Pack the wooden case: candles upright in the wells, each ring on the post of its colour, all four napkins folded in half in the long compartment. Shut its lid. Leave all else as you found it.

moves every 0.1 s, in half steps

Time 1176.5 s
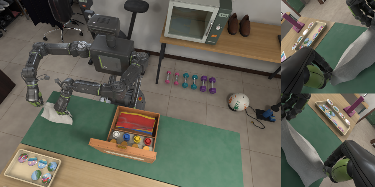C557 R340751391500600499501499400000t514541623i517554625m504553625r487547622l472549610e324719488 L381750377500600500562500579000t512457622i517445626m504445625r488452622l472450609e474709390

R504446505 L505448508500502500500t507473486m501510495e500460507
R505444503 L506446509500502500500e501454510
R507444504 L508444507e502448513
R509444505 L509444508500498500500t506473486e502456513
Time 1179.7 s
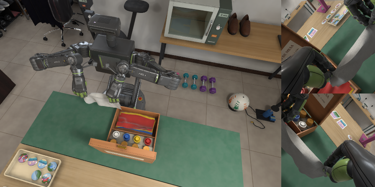C557 R425720389500600500513500401000t514541623i517554625m504553625r487547622l472549610e349696433 L467720381499600500553501585000t513456622i523447626m503446626r488453622l472451609e552695397

R566498491 L566498491
R567498489 L566500491501500498500
R567500489e557478467 L567498489
R566500491 L566498491
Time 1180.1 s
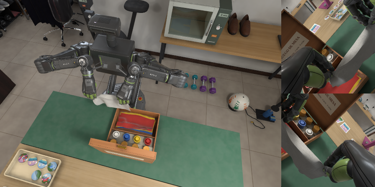C557 R440721387500600500513500401000t514541623i517554625m504553625r487547622l472549610e361692425 L482720379500600500553500585000t513456622i523447626m503446626r488453622l472451609e564700405

R566498491 L566500491
R564498492 L564500492
R562500491 L562498491
R559500491 L560498490
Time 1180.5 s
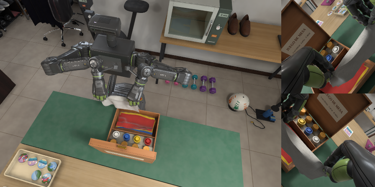C557 R454721384500600500513500401000t514541623i517554625m504553625r487547622l472549610e374690419 L496721376500600500553500585000t513456622i523447626m503446626r488453622l472451609e573706414

R557500490 L557500490
R555500491 L555500491
R550500491 L549500492
R545500492 L545500492
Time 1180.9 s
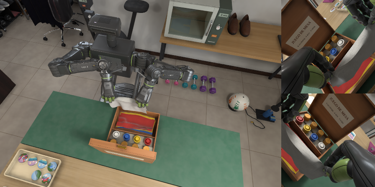C557 R466721382500600500513500401000t514541623i517554625m504553625r487547622l472549610e386688416 L508721374500600500553500585000t513456622i523447626m503446626r488453622l472451609e579710422

R542500493e545488495 L543500491
R542500493e544478501 L543500491
R543502491e545472506 L544502494
R542502493e543472510 L542502493
